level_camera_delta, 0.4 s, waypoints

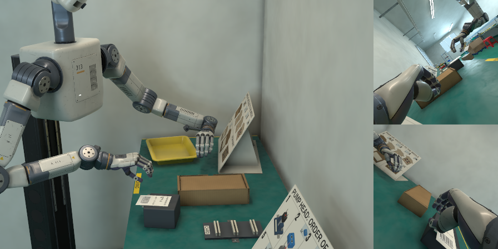R -169 716 1592, 58 81 11, 80 -59 12, 27, tips 15 26 124, 21 68 125, 4 68 126, -12 69 122, -27 71 109. L 42 755 1887, -11 71 -70, 11 71 70, 0, tips 15 -43 123, 21 -54 125, 4 -49 125, -13 -51 121, -27 -53 109. Base. Camera 846, -1 31 95, 100 2 0

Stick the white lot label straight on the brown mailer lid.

R474529450499522488501t500499500i500500500m500499500r500500500l500500500 L500500500500500500501t500498500i501502500m500501500r500500500l500500499 B500500500
